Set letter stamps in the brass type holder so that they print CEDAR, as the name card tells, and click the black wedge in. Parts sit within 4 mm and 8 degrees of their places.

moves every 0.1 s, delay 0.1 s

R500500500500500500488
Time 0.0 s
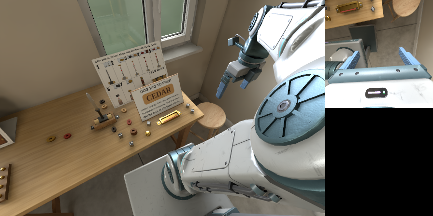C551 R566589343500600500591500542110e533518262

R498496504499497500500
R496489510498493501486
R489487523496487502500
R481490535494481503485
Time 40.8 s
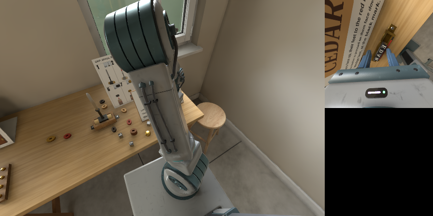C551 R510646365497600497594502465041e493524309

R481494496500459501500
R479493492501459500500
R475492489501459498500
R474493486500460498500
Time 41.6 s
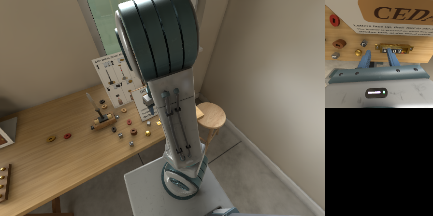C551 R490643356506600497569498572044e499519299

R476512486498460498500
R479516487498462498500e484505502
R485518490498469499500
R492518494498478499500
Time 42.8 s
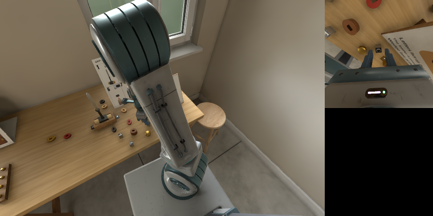C551 R480656350510599499514500599032e488524304

R501513499
R501511500
R501507500
hold
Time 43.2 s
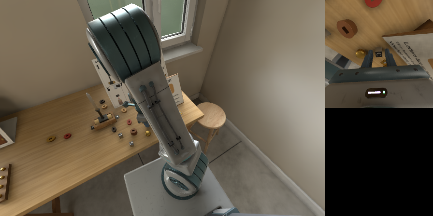C551 R481661350510599499514500599032e485526307

hold
R500500500500499500467
hold
R500500500500500500500
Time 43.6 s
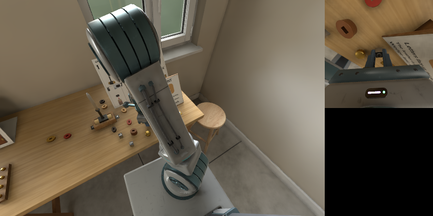C551 R481661350510599499513500599018e485526307

hold
hold
hold
R500489500
R501477500500502500500
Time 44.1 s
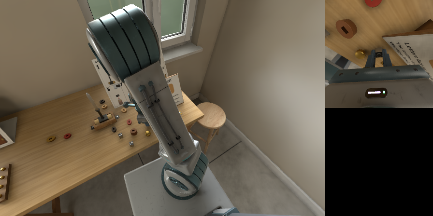C551 R481660349510599499513500599018e486525306

R504465502501513501500
R508462504502525501500
R514467507502534502500
R519475509502537503500
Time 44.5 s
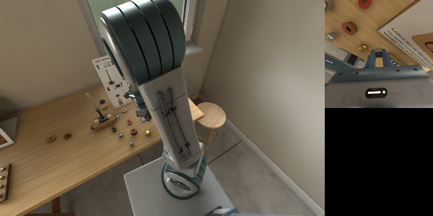C551 R484646351508600498542498591018e497520298

R523484512501538504500
R526490513500538504500e508498500
R528496513500538503500
R528500514500537503500
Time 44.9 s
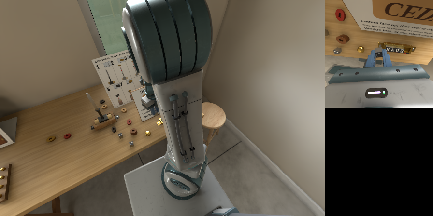C551 R494641356501600497583501556018e502519297

R529502514500537503500
R530504514499538503500
R528506513499538502500
R526506512498538501500
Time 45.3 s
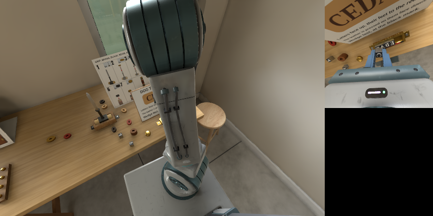C551 R506642362495600497600505506018e500520303

R523506510498537501500
R521505507497537501500e487509517
R519505505497537500500
R516505505496537500500
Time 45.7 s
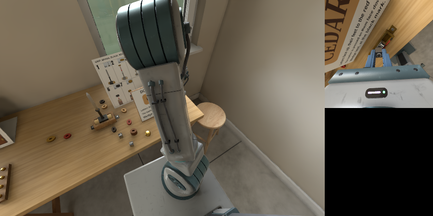C551 R514645365492600496589505454018e495523310

R515507504496537499500
R513509502496535499500
R508512501497528499500
R505512500498520500500
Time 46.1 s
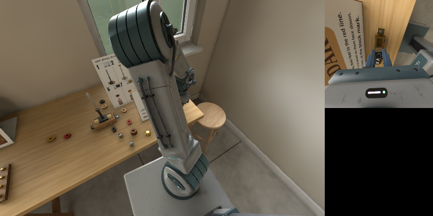C551 R520648366491599495558501418018e491528317

R502508500499510500500
hold
hold
R500506500
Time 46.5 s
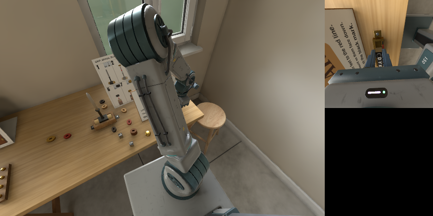C551 R520650366491599495550500413018e490529319

R500512500500500500500
R500515500
R499513500
R498511499
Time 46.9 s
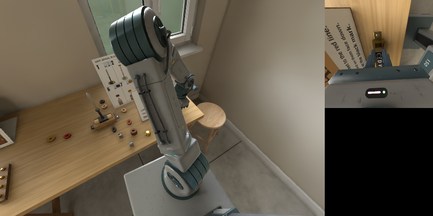C551 R520656366491599494550500413018e489531323

R498509499
R498507499e495504504
R498505499
R499503499
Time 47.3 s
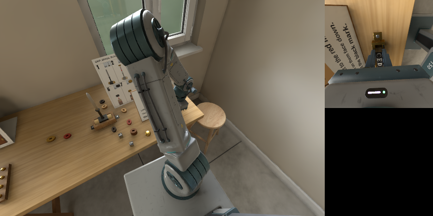C551 R519659365491599495550500413018e488533325

hold
hold
R500501500500500500516
hold
hold
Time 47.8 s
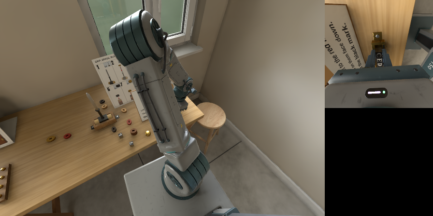C551 R519659365491599495550500413034e488533325

hold
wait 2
R500489500500498500500
R500477501500494500505
R498465507501483502500
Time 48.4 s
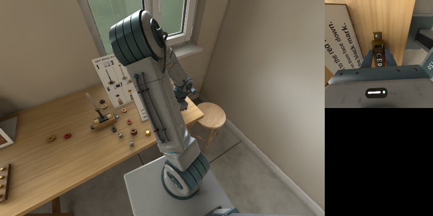C551 R519656365491599495552500414034e488531322

R497459513501472505505
R496458519500465506500
R494460522500463506500
R491461525501462505500
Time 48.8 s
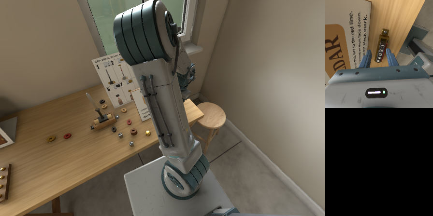C551 R517640371487599491580505441040e496525316

R490461528501462505503e506499502
R487460531501462504500e500502507
R483460535501462501500e496505510
R478461538500464497500e489509514
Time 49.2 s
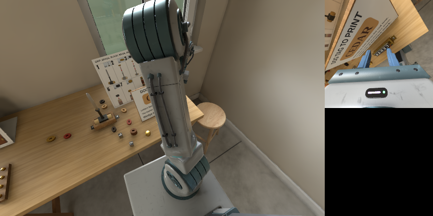C551 R513624383487598486599511490043e497526317

R473465541499467492500
R466478544496468487500
R463495544494469485503
R465521537491470486500
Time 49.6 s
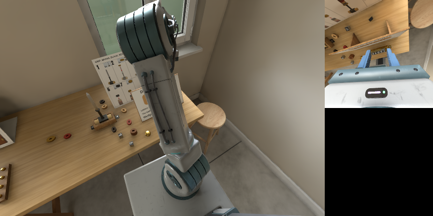C551 R501612400508598481593500537043e487535328

R472543527490473490500
R482559514490478494500
R492563505492484497500e481532521
R499560497495489499500e485524514
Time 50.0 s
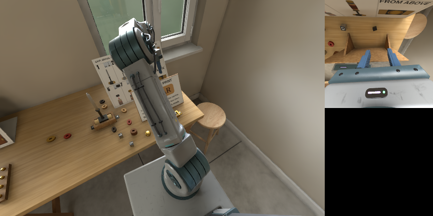C551 R492630409528592474574496567046e478550341

R501552494497492501500e490517509
R503539493498495501500
R503526495
R501513497500499500500
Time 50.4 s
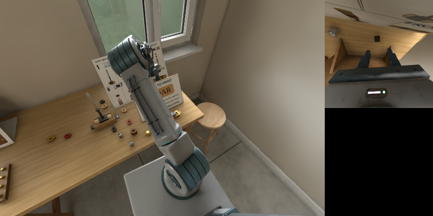C551 R492649407531591473567500575046e474556344

hold
R500500500
hold
R501501500500500500492
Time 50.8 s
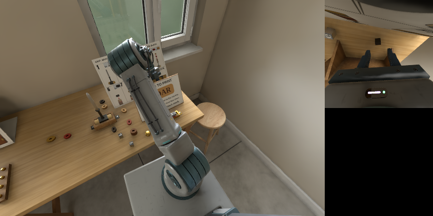C551 R492651406531591473566500575046e474556344

R501508499500499500500
R501516498500498500493
R501518497
R502516497500499500500
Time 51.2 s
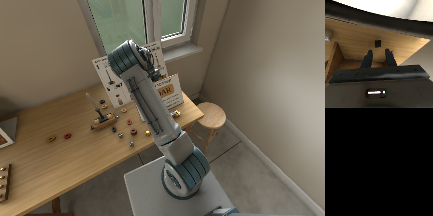C551 R493656406531591473565500576034e474558345

R502514497
R502512498
R502507499
hold
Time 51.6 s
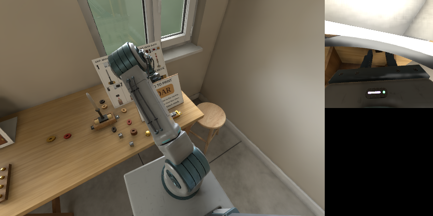C551 R494661405531591474564500576034e473559346

hold
R500500499500500500465
hold
hold
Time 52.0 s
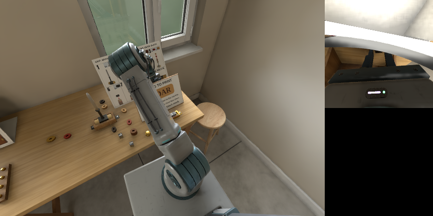C551 R494661405531591474565500576018e473559346

hold
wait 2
R498490504
R496478508
R494463510500499501500
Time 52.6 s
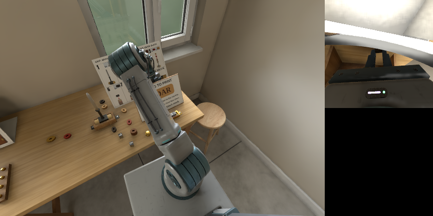C551 R493657406531591474564500576018e474558345

R492453509499497501500e505487492
R492443508499495502500e506483489
R493438506499492502500
R499434501499488504500
